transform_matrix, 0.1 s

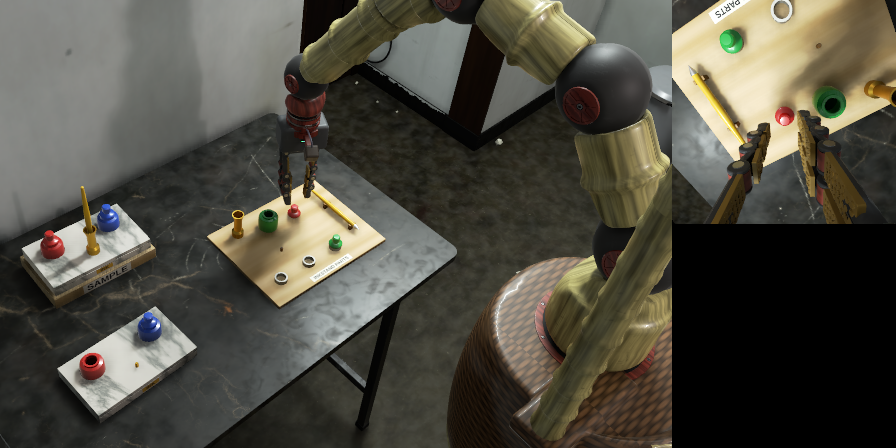R 670 70 835, 0 0 -100, 40 91 0, 31. Base. Camera -181 818 1899, 49 -50 -71, -63 -77 11
matrix: -0.915 0.404 -0.001 0.670 0.404 0.915 -0.002 0.070 0.000 -0.002 -1.000 0.835; gripper: 0.031
base: 0.000 0.000 0.000

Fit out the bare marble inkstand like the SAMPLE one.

matrix: -0.915 0.404 0.006 0.669 0.404 0.915 -0.003 0.072 -0.007 0.000 -1.000 0.827
